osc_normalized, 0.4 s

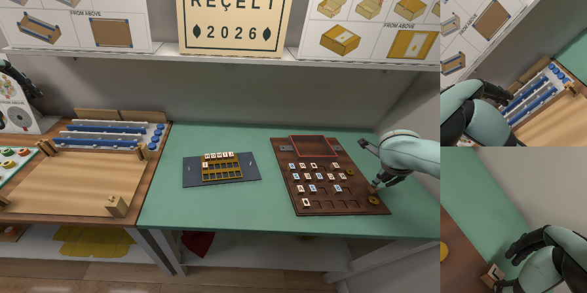R 451 -563 54, 0 0 -100, 4 -100 0, 30, tips 12 18 105, 20 61 105, 5 61 105. L 523 303 328, 0 1 -100, -100 0 0, 81, tips 13 10 103, 18 -89 104, 3 -90 105. Base. Camera 207 -12 508, 70 -11 -70, -13 -99 3

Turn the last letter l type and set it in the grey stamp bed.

[0.004, 0.013, -0.120, -0.015, -0.006, -0.013, 0.51, 0.006, 0.064, -0.013, -0.006, -0.021, 0.000, 0.000, -0.023, -0.006, 0.000, 0.000, 0.000, 0.000, 0.000, 0.000, -1.00, 0.000, 0.000, 0.000, 0.000, 0.000, 0.000, 0.000, 0.000, 0.000, 0.000, 0.000, 0.000]
